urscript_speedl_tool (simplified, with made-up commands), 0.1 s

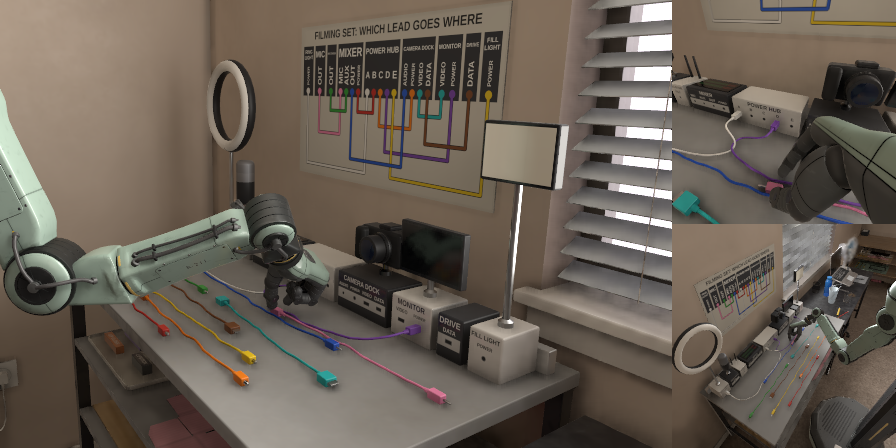R -92 383 1058, -35 85 38, 77 3 64, 6, tips 19 38 148, 21 74 150, 8 52 90, -13 48 79. Base. Camera 1217, 1 22 98, 100 -3 0

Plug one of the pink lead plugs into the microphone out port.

speedl(in_tool([-0.019, 0.005, 0.043, 0.00, 0.00, 0.00]), a=5)
rq_move(240)
set_thumb([0.000, 0.000, 0.000])
set_index([0.000, 0.000, 0.000])
set_middle([0.000, 0.000, 0.000])
set_ring([0.000, 0.000, 0.000])
set_base([0.000, 0.000, 0.00])
